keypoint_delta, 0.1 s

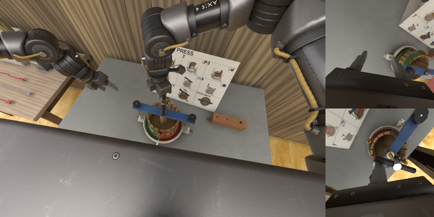R -13 468 304, 0 100 0, 48 0 -88, 0. L -274 526 382, 31 94 15, 94 -28 -19, 70. Base. Camera 1498, 0 89 46, 100 0 0

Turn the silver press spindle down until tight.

R522500504499500500500500500 L501500500 B500500500
